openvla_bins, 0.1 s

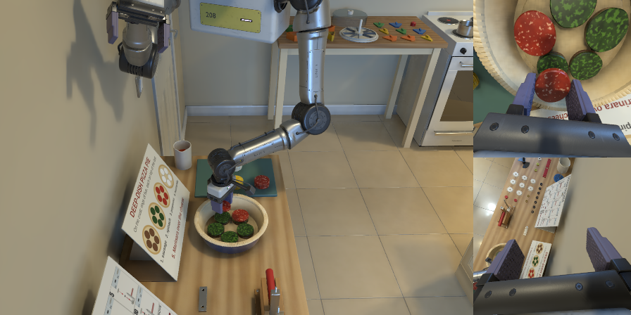R -202 -243 852, 4 99 -15, -85 -5 -53, 94. L -49 156 1392, -1 80 60, -55 50 -67, 47. Base. Camera 1044, 1 -80 -60

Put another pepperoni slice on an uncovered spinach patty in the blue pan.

128 128 128 128 128 128 255 128 135 133 128 128 128 123 128 128 128
